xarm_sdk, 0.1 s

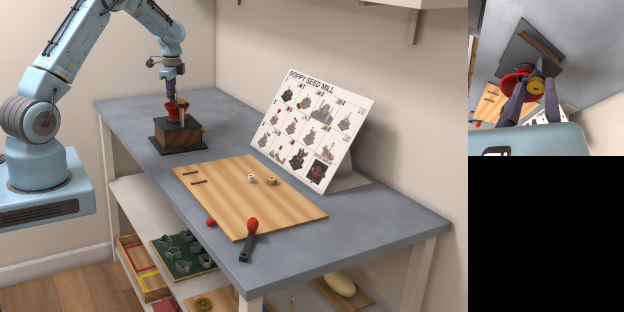R 548 302 181, 1 0 -100, 64 77 0, 33. Camera 16 -1249 644, 41 82 -40, 90 -44 2
arm.set_servo_cartesian([547.6, 301.7, 181.0, 179.8, 0.6, 140.4])
arm.set_gripper_position(393)

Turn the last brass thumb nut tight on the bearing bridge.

arm.set_servo_cartesian([541.2, 304.7, 181.0, 180.3, 0.5, 168.4])
